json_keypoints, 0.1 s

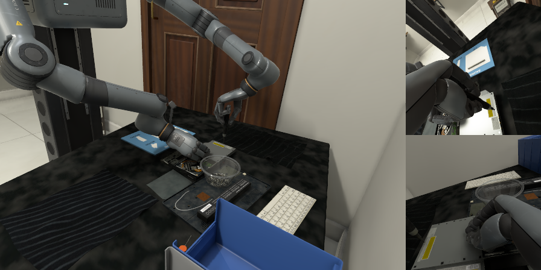R 471 157 533, 25 74 -63, 95 -32 1, 0, tips 17 42 123, 24 54 125, 6 44 71, -13 41 63. L 480 275 620, 0 -5 -100, 95 30 -2, 8, tips 16 -34 123, 24 -58 124, 6 -59 124, -14 -43 56. Base. Camera 883 -468 960, -50 74 -44, 81 59 7
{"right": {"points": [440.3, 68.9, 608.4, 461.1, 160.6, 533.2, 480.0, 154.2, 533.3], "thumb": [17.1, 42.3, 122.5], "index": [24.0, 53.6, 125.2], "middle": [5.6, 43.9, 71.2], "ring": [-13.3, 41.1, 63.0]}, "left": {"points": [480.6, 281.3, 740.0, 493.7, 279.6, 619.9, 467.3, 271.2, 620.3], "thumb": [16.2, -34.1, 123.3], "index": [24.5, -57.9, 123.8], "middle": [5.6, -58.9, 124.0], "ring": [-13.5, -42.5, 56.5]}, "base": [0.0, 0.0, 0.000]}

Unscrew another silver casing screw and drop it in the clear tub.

{"right": {"points": [440.6, 68.9, 607.4, 461.2, 160.6, 532.0, 480.3, 154.1, 532.1], "thumb": [16.2, 43.5, 122.3], "index": [24.1, 50.7, 124.2], "middle": [5.6, 43.9, 71.6], "ring": [-13.2, 41.1, 62.9]}, "left": {"points": [480.8, 281.4, 738.5, 490.1, 278.5, 618.5, 471.1, 272.5, 618.8], "thumb": [21.9, -70.2, 105.3], "index": [23.5, -39.7, 115.7], "middle": [5.6, -39.7, 113.3], "ring": [-13.4, -42.4, 56.6]}, "base": [0.0, 0.3, 0.000]}
